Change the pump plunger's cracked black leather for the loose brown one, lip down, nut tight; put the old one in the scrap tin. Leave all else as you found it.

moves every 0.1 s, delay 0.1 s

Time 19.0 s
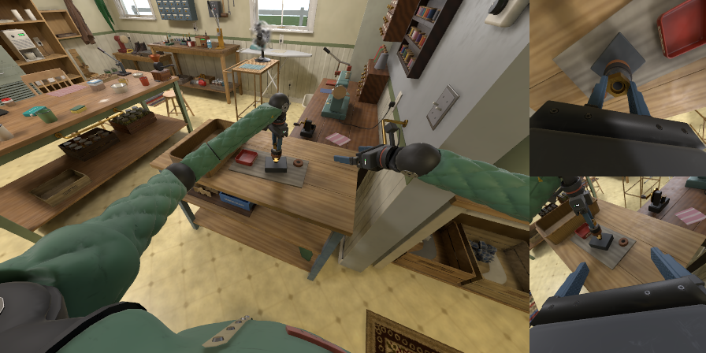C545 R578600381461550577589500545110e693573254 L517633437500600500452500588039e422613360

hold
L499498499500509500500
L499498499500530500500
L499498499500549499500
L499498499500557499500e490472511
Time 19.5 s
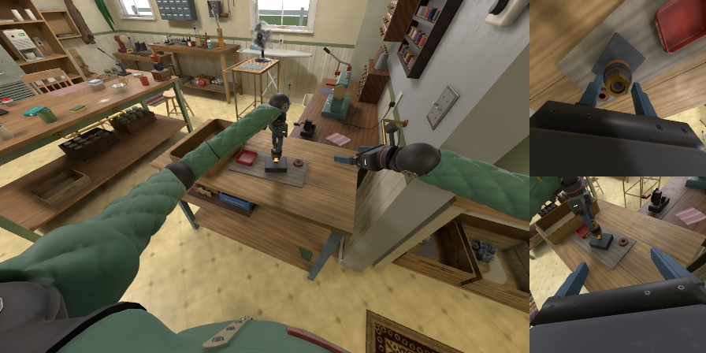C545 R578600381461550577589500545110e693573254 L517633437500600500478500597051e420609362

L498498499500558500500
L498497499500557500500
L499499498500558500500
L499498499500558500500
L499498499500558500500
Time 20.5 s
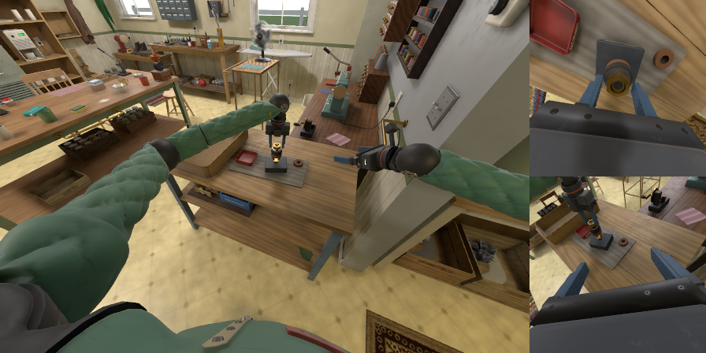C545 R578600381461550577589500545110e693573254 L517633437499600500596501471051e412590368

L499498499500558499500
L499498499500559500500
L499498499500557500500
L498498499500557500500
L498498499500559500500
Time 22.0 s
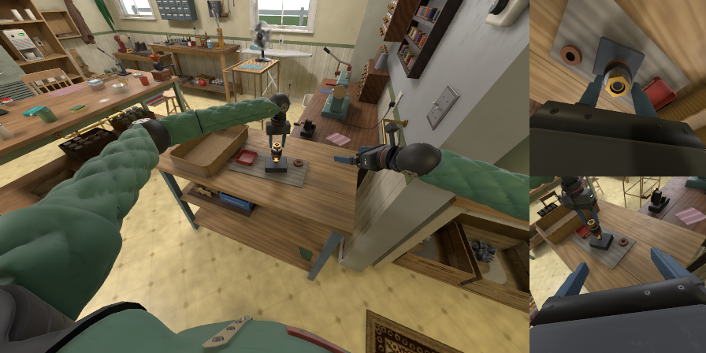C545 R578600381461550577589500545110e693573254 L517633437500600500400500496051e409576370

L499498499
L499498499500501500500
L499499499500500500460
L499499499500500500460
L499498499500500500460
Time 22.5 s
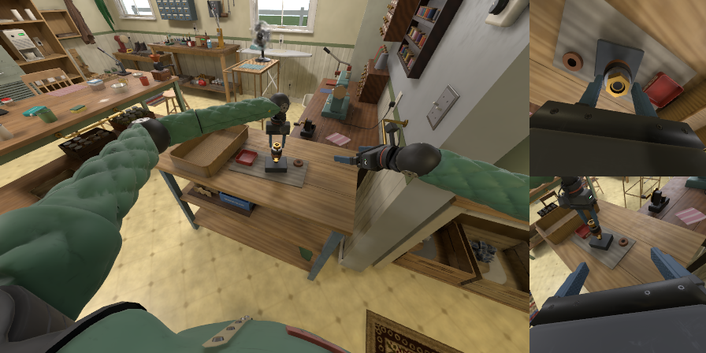C545 R578600381461550577589500545110e693573254 L517633437500600500400500503041e409575370

L499498499500500500460
L499498499500499500500
L499498499500482500500
L499498499500461500500
L498498499500448500500
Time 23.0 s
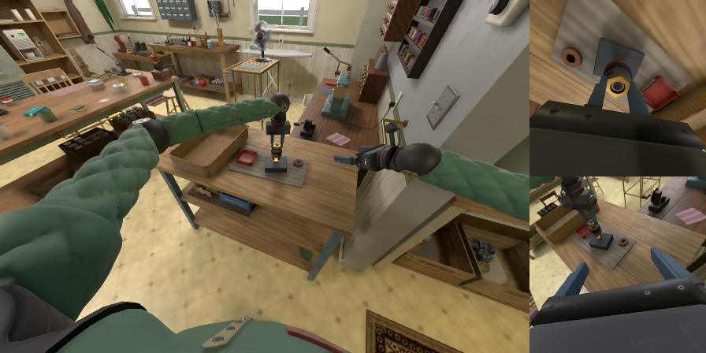C545 R578600381461550577589500545110e693573253 L517633437500600500403500477035e409576370

L498498499500445500500
L498498499500444500500
L498498499500445500500e509514499
L499498499500445500500
L499498499500445500500
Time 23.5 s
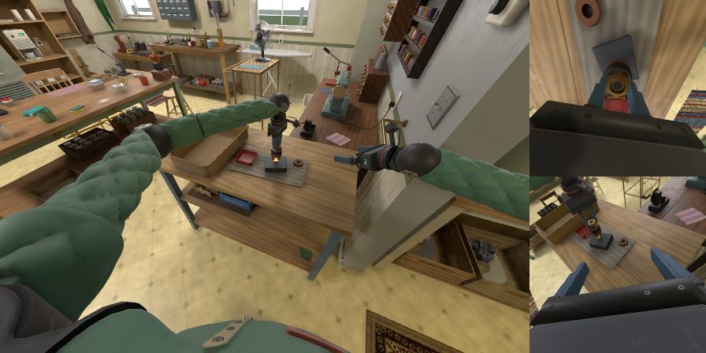C545 R578600381461550577589500545110e693573253 L517633437500600500465500406035e409581369

L498498499500446500500
L498498498500445500500
L498498498500444500500
L498498498500445500500
L498498498500445500500
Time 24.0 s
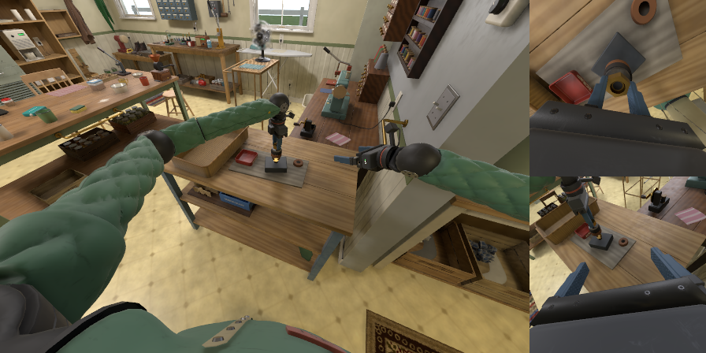C545 R578600381461550577589500545110e693573253 L517633437500600500558500419035e410586368

L498498498500444500500
L498498498500445500500e513515499
L499498498500445500500
L499498498500444500500
L499498498500445500500
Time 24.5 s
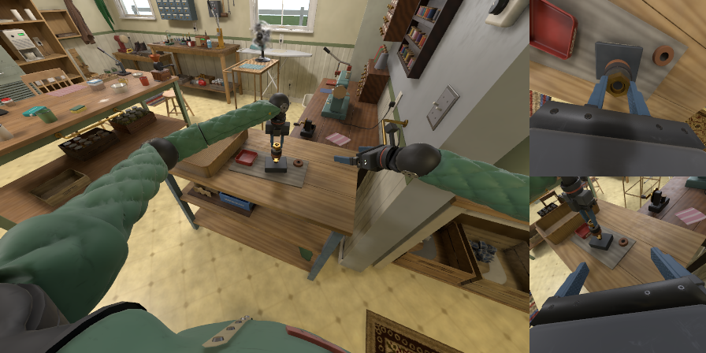C545 R578600381461550577589500545110e693573253 L517633437500600500600500504035e412592366

L499498498499444500500
L499498498499445500500
L499498498500445500500
L499498498500445500500
L499498498499445500500e515518496
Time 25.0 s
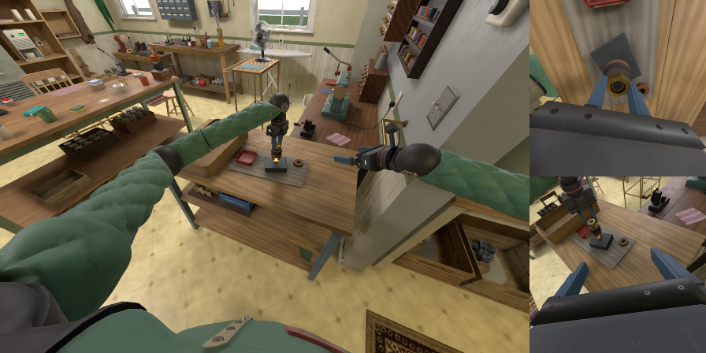C545 R578600381461550577589500545110e693573253 L517633437500600500552500585035e414599365

L499498498500444500500
L499498498500445500500
L499498498500446500500
L499498499500462500500
L499498499500482500500
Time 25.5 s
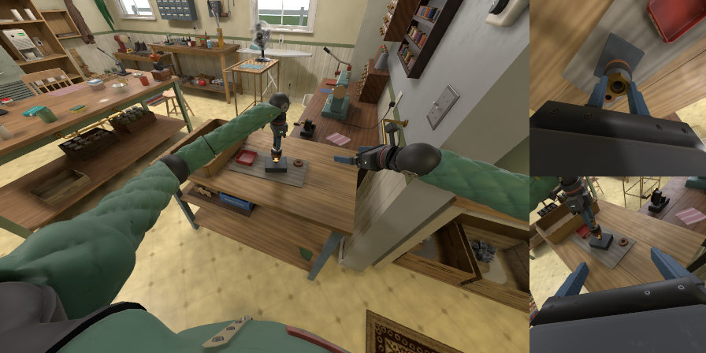C545 R578600381461550577589500545110e693573253 L517633437500600500466500594035e418607362

hold
hold
L499498499500501500517
hold
hold
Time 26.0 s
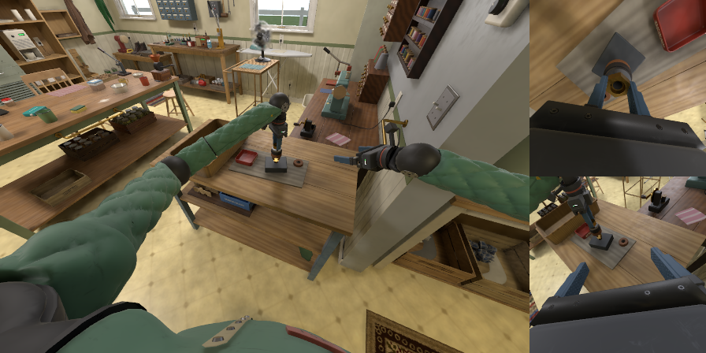C545 R578600381461550577589500545110e693573254 L517633437500600500463500593041e419607363

hold
L499499499500501500500
L499499499500518500500
L499499499500541499500
L498498499500555499500
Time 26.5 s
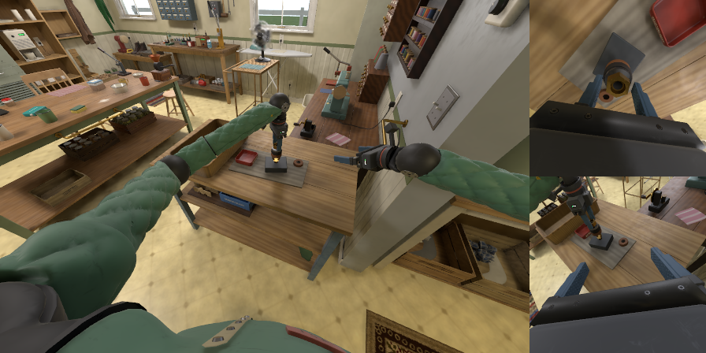C545 R578600381461550577589500545110e693573254 L517633437500600500489500599052e417604363

L498498498500558500500
L499498499500558500500
L500498499500559500500
L499498499500558500500
L498498499500559500500e502489504
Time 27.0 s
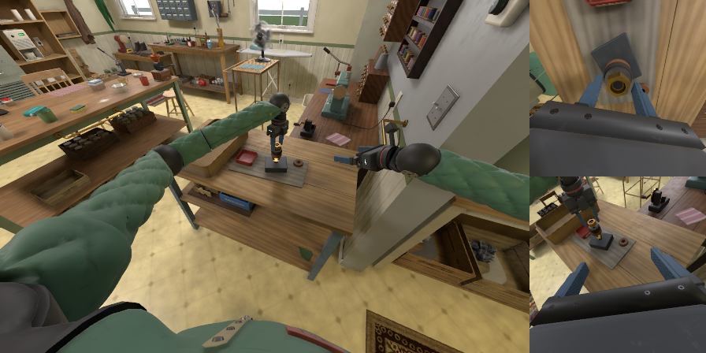C545 R578600381461550577589500545110e693573254 L517633437500600500580500560052e413595366

L498498499500559500500
L499499499500558499500
L499498499500558499500
L499498499500558500500
L499498499500559500500
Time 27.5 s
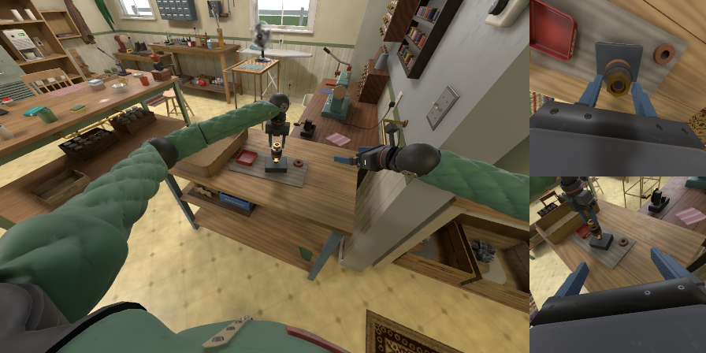C545 R578600381461550577589500545110e693573254 L517633437500600500592500461052e411589368

L499498499500559500500
L499498499500559500500
L499499499500557500500
L498498499500559499500
L499498499499558499500
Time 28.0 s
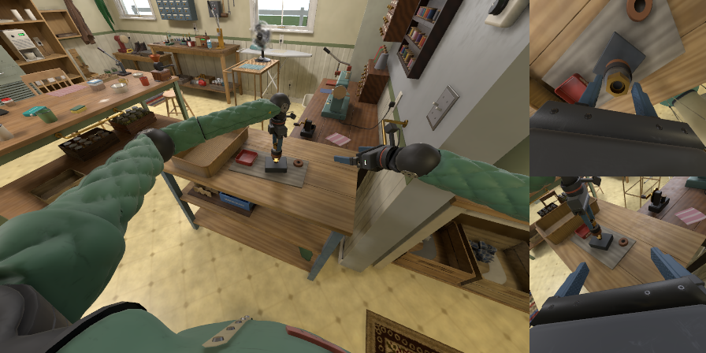C545 R578600381461550577589500545110e693573254 L517633437500600500514500401052e410583369

L499498499500559500500
L499498499500558500500
L499498499500558500500e506497502
L499498499500559500500
L499498499500559500500
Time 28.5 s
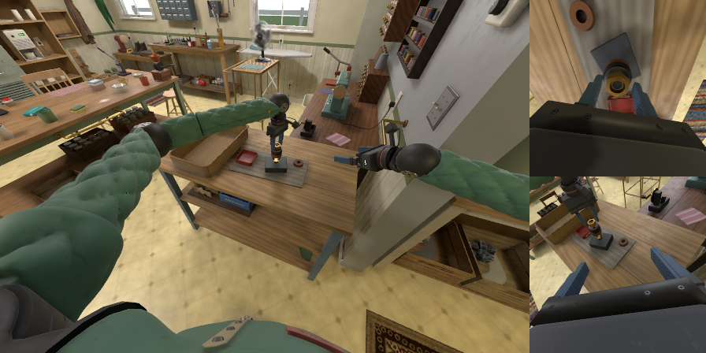C545 R578600381461550577589500545110e693573254 L517633437500600500421500439052e409578370

L499498499500558500500
L499499499500546500500
L499499499500532500500
L499498499500521500500
L499498499500514500500
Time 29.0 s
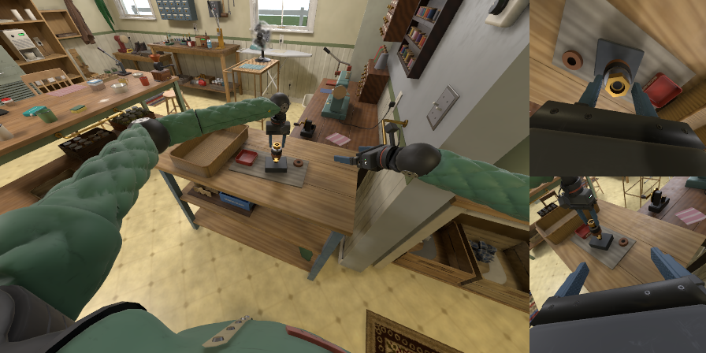C545 R578600381461550577589500545110e693573254 L517633437500600500400500508052e409575370

L499498499500507500500
hold
hold
L499499499500500499460
L499499499500500499460
L499499499500500500460
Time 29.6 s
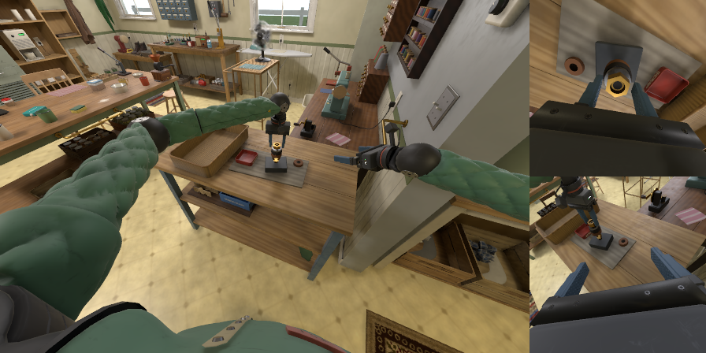C545 R578600381461550577589500545110e693573254 L517633437500600500401500514050e408575370

L499498499500500500460
L499498499500499500500
L499498499500482500500
L499498499500461500500
L499498499500447500500
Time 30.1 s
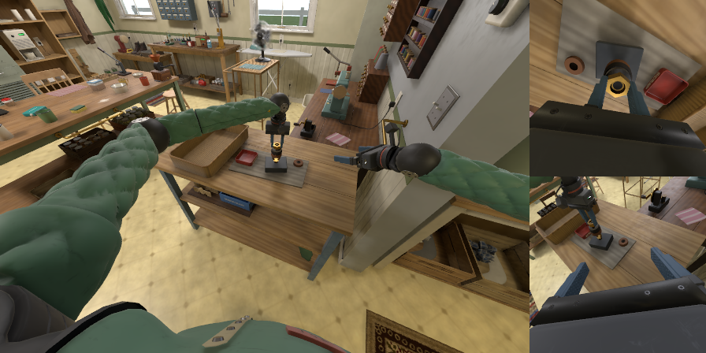C545 R578600381461550577589500545110e693573253 L517633437500600500400500498035e409576370

L498498499500443500500
L498498499500443500500
L498498499500445500500
L499498499500445500500
L499498499500444500500
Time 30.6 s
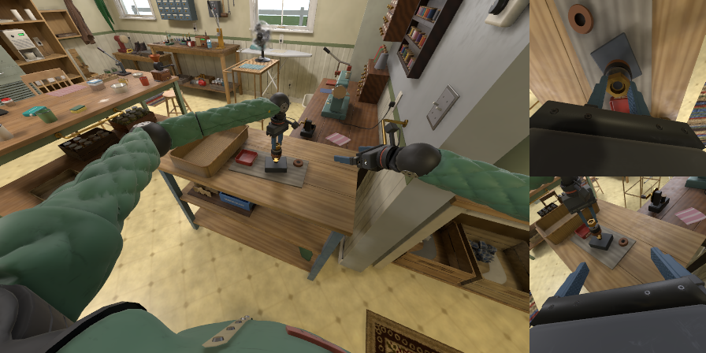C545 R578600381461550577589500545110e693573253 L517633437500600500446500416035e409579370

L499498499500443500500e510514499
L498498499500444500500
L498498498500444500500
L498498498500444500500
L498498498500443500500
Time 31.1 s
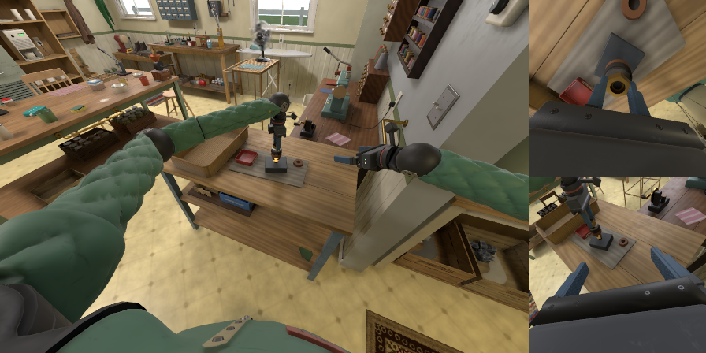C545 R578600381461550577589500545110e693573253 L517632437500600500542500409035e410585368

L498498498500443500500
L499498498500444500500
L499498498500444500500
L499498498500444500500e513516498
L499498498500443500500
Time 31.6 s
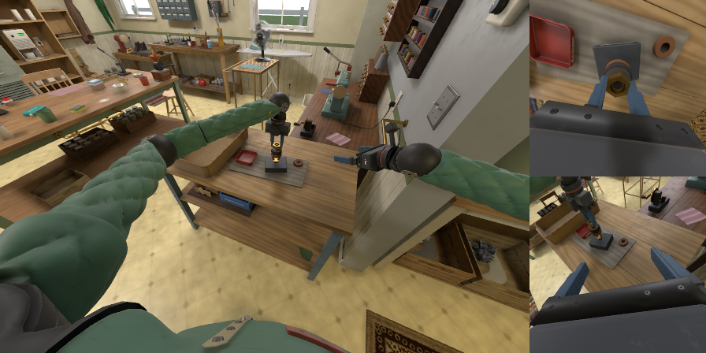C545 R578600381461550577589500545110e693573253 L517632437500600500599500487035e412591367

L499498498500444500500
L499498498500444500500
L499498498500444500500
L499498498500444500500
L499498498500444500500
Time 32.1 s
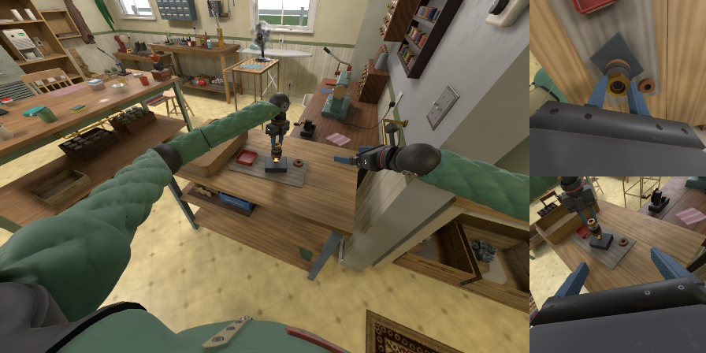C545 R578600381461550577589500545110e693573253 L517632437500600500564500577035e414598365

L499498498500445500500
L499498499500444500500
L499498499500445500500e517518496
L499498499500462500500
L499498499500483500500
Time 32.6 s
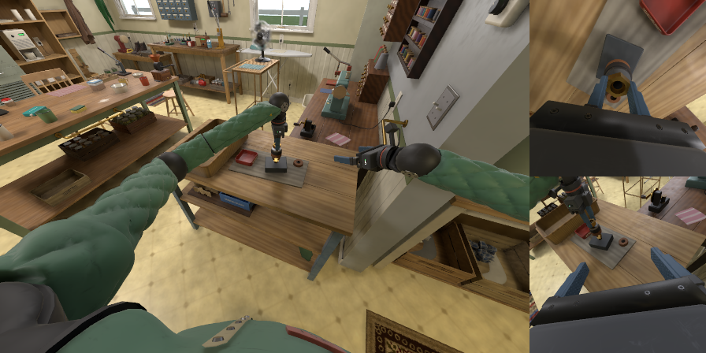C545 R578600381461550577589500545110e693573254 L517632437500600500473500596035e418606363

hold
hold
L499498499500500500517
hold
hold
hold
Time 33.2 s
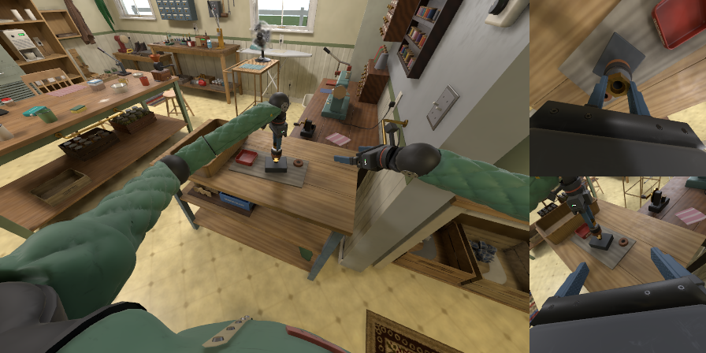C545 R578600381461550577589500545110e693573254 L517632437500600500467500594046e418606363

L499499498500501500500
L499499498500519500500
L499499499500541500500
L498498500500555500500
L498498499500558500500
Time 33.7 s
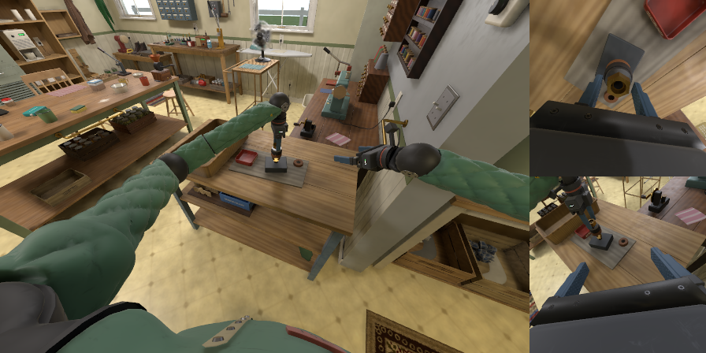C545 R578600381461550577589500545110e693573254 L517632437500600500503500600052e416602364

L499497499500559499500
L500498499500559499500
L499498499500559500500
L498499499500558500500
L498498499500558500500
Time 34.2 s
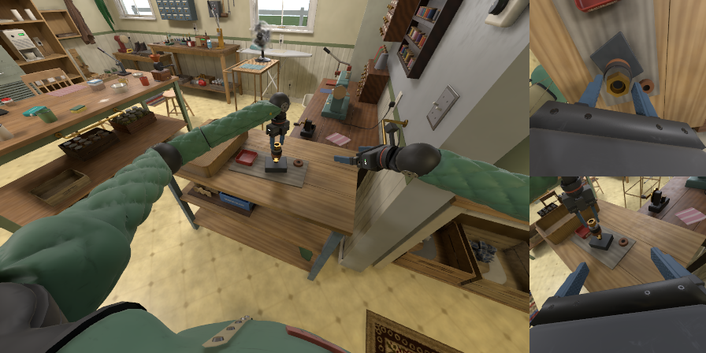C545 R578600381461550577589500545110e693573254 L517632437499600500588501548052e413593367

L499498499500558499500
L499497499500559499500e504491504
L499499499500559499500
L499498499500560500500
L499498499500558500500
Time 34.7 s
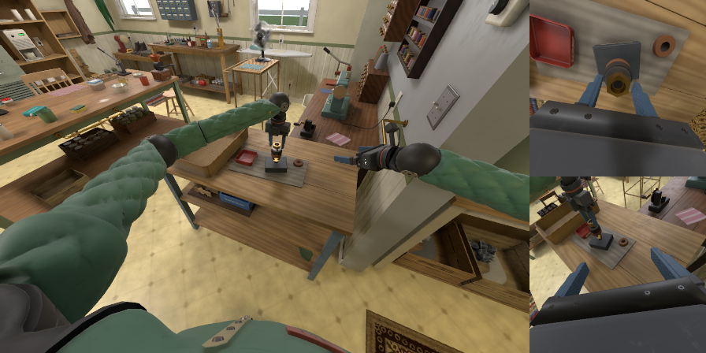C545 R578600381461550577589500545110e693573254 L517632437500600500585500448052e411587368

L499498499500558500500
L499498499500559500500
L499498499500558499500
L499499499500558499500
L498498499500559500500
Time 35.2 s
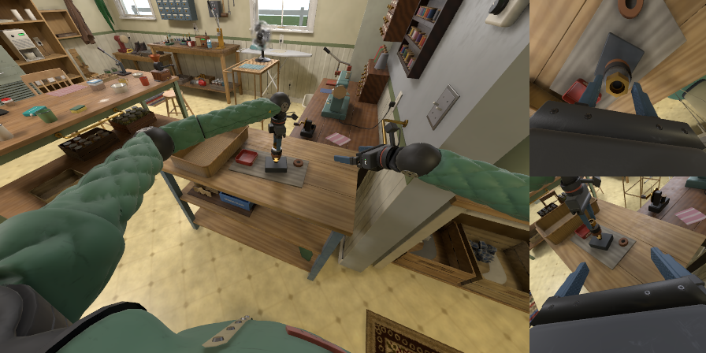C545 R578600381461550577589500545110e693573254 L517632437500600500499500400052e409581369

L499498499500559500500
L499499499500558500500
L499498499500559500500
L499498499500559500500
L499499499500557500500
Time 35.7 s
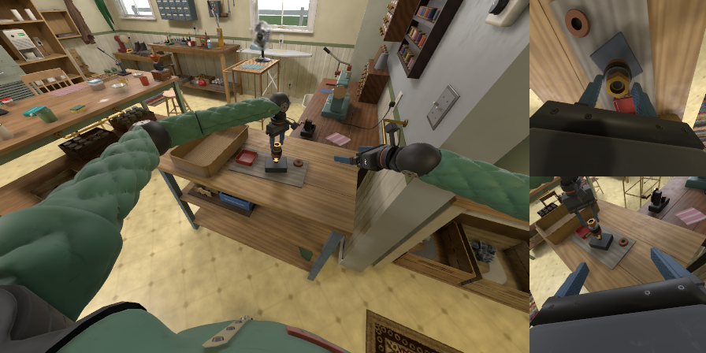C545 R578600381461550577589500545110e693573254 L517632437500600500413500451052e409576370

L499498499500547500500
L499498499500533500500
L499498499500521500500
L499498499500514500500
L499498499500507500500
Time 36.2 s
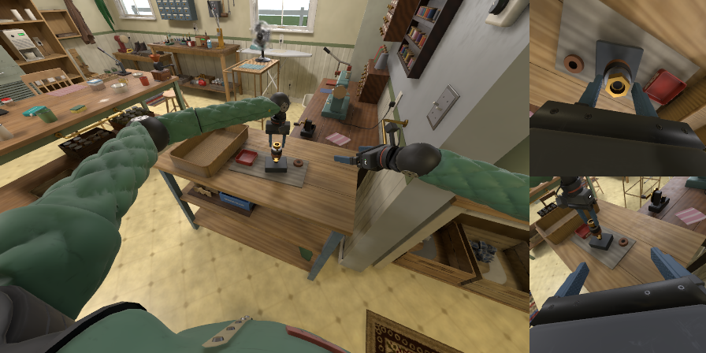C545 R578600381461550577589500545110e693573254 L517632437500600500401500515052e409573371

hold
hold
L499499499500500500460
L499499499500500500460
L499498499500500500460
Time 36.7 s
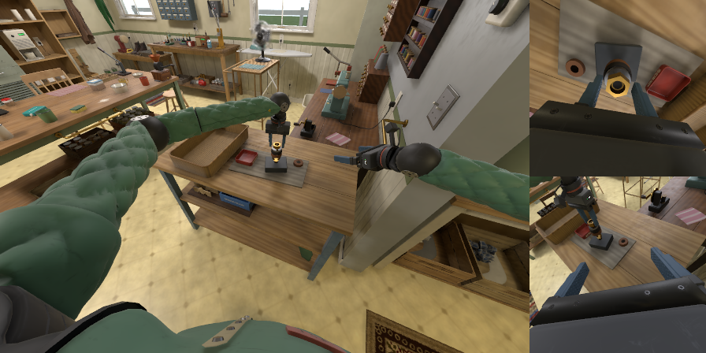C545 R578600381461550577589500545110e693573254 L517632437500600500402500519036e409573371

L499498499500500500490
L499498499500498499490
L499498499500482500490e508509500
L499498499500461500500
L499497499500447500500
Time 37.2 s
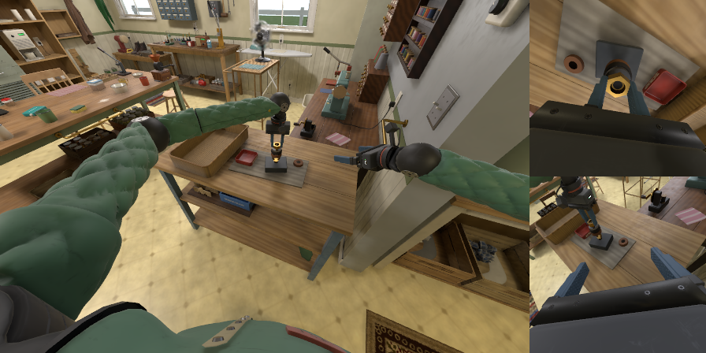C545 R578600381461550577589500545110e693573253 L517632437500600500400500492035e409576370

L499497499500444500500
L499497499500442500500
L499497499500443500500
L499497499500443500500
L499497499500444500500
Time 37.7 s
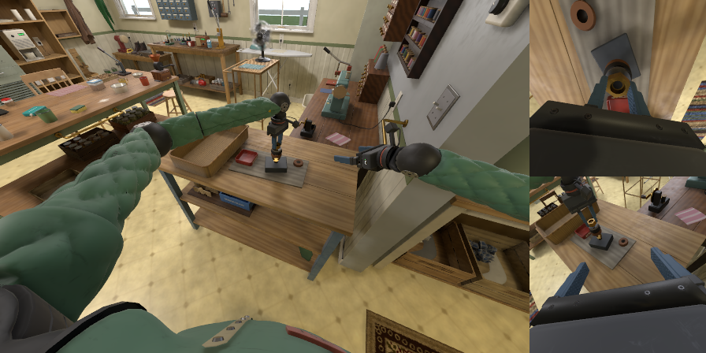C545 R578600381461550577589500545110e693573253 L517632437500600500453500412035e409579370

L498496499500443500500
L498496499500444500500
L498496499500443500500
L499496499500445500500
L499496498500443500500e511514499
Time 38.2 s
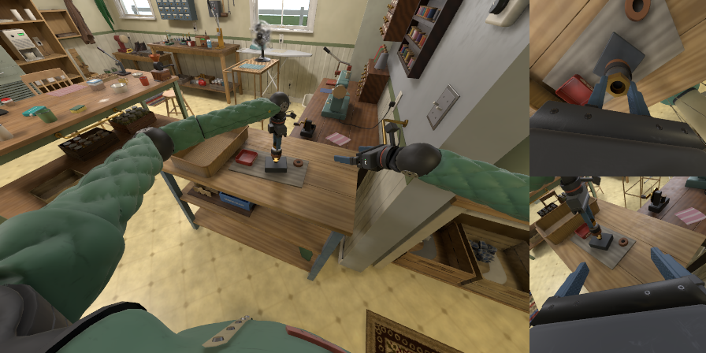C545 R578600381461550577589500545110e693573253 L517632437500600500550500413035e410584369

L499495498500444500500e511513499
L499495498500442500500e511513499
L499495498500443500500e511512499
L499495498500444500500e512513499
L499495498500443500500
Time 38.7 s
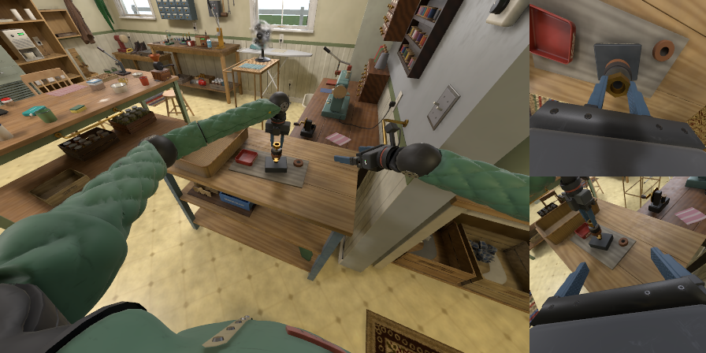C545 R578600381461550577589500545110e693573253 L517632437500600500600500496035e411590367

L499494498500444500500
L499494498500443500500
L499494498500443500500
L499494498500444500500
L499494499500444500500
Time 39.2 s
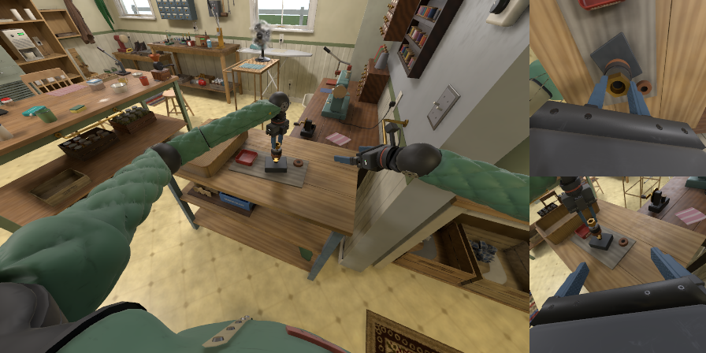C545 R578600381461550577589500545110e693573253 L517632437500600500557500582035e413597365

L499494499500443500500
L499494498500443500500e517516497
L499499498499444500500e518519496
L499500500499461500500
L499500501500483500500
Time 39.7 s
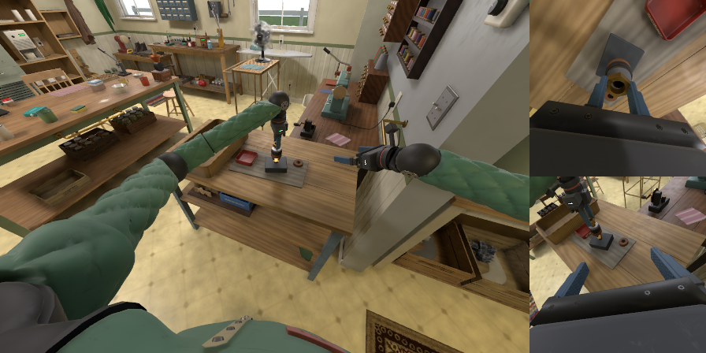C545 R578600381461550577589500545110e693573254 L517631437500600500469500595035e418604364

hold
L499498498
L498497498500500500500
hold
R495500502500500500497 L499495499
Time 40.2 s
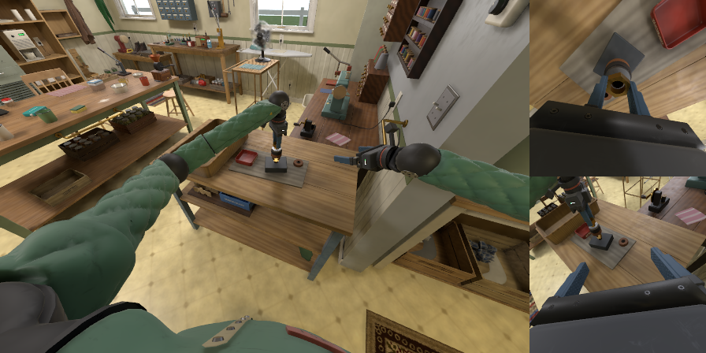C545 R578600381461550577589500545110e693573254 L517631437500600500467500594035e418605363

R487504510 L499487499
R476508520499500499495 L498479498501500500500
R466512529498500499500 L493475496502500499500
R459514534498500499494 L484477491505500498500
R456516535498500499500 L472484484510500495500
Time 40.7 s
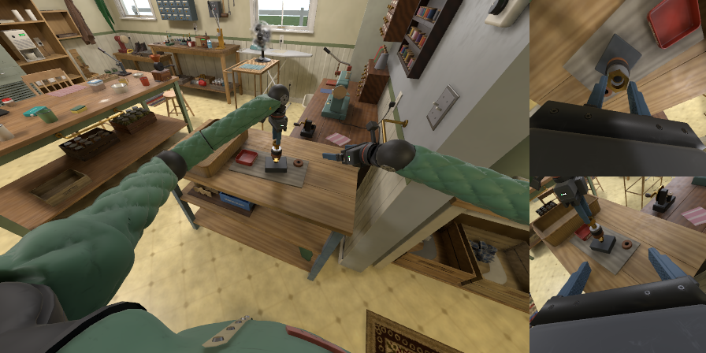C545 R565605393461552576589501545097e685582273 L514622436501600504467497594035e413602364

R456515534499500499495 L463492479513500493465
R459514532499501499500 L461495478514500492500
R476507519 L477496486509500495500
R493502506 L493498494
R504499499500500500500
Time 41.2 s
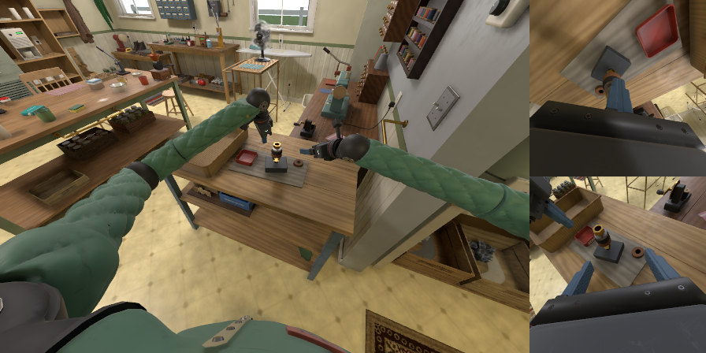C545 R552611405463554575590500544092e675591291 L503619428510597521466484592000e395607355

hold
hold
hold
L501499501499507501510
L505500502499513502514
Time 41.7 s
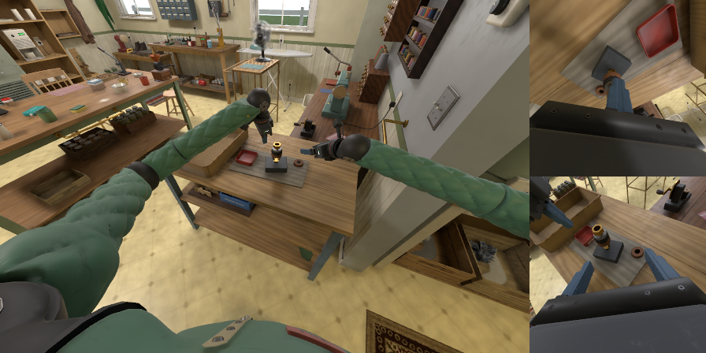C545 R551611405462554575589500545092e674590291 L502620429510597520469484594002e395606355

L508500503499517503500
L508499504498519503507
L508499504498520503500
L507500504498519503507
L507500503498519503500
